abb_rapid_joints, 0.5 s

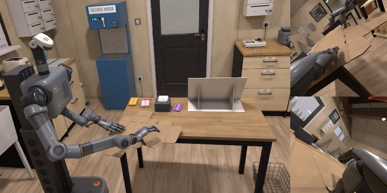R joints 22 31 -45 84 22 -1 15, 655 -39 847, 51 43 -74, 56 48 67, 96, tips 18 -10 122, 29 106 123, 6 107 125, -18 107 121. L joints -37 12 -41 119 -46 -43 47, 356 92 770, 21 -1 -98, -98 2 -21, 28, tips 58 -104 74, 33 -143 96, 6 -153 101, -22 -144 97. Torso joints 675. Base. Camera 805 -1220 1725, -12 89 -44, 99 9 -8
T_ROB_R: MoveAbsJ [22.1,31.0,-45.4,84.4,22.3,-0.5,15.4], vmax, fine, tool0;
T_ROB_R: g_MoveTo 96.0;
T_ROB_R: Set_thumb [18.2,-9.7,121.9];
T_ROB_R: Set_index [29.1,106.0,123.5];
T_ROB_R: Set_middle [5.6,107.0,124.6];
T_ROB_R: Set_ring [-18.0,106.8,121.1];
T_ROB_L: MoveAbsJ [-37.1,12.1,-41.2,119.0,-45.7,-42.8,46.6], vmax, fine, tool0;
T_ROB_L: g_MoveTo 27.7;
T_ROB_L: Set_thumb [58.1,-103.5,73.5];
T_ROB_L: Set_index [33.3,-142.8,96.2];
T_ROB_L: Set_middle [5.6,-152.7,101.4];
T_ROB_L: Set_ring [-21.9,-144.1,97.2];
Set_torso [674.8];
Set_base [0.0,0.0,0.0];

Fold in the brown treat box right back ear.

T_ROB_R: MoveAbsJ [38.6,28.9,-59.5,68.6,30.3,8.4,19.6], vmax, fine, tool0;
T_ROB_R: Set_thumb [16.3,-7.4,122.3];
T_ROB_R: Set_index [29.1,105.9,123.5];
T_ROB_L: MoveAbsJ [-33.3,12.5,-39.9,118.3,-38.5,-46.6,42.9], vmax, fine, tool0;
T_ROB_L: g_MoveTo 12.8;
T_ROB_L: Set_thumb [58.0,-103.1,73.5];
T_ROB_L: Set_index [33.4,-142.7,96.4];
T_ROB_L: Set_middle [4.6,-133.4,118.7];
T_ROB_L: Set_ring [-21.8,-144.0,96.9];
Set_base [0.1,0.0,0.0];
